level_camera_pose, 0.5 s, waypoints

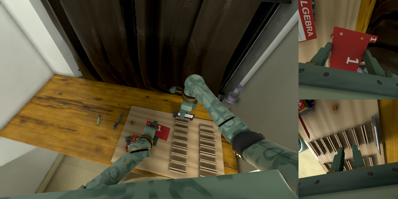R 177 617 358, -7 98 -17, 33 18 93, 20. L 23 653 288, 29 65 70, 22 -76 61, 75. Base. Camera 1541, 0 80 60, 100 0 0
R544654339493598483533518593020 L506663322529565570522424561075 B500500500

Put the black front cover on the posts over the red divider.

R561667355500600500523500597020 L493671315512594531525467591072
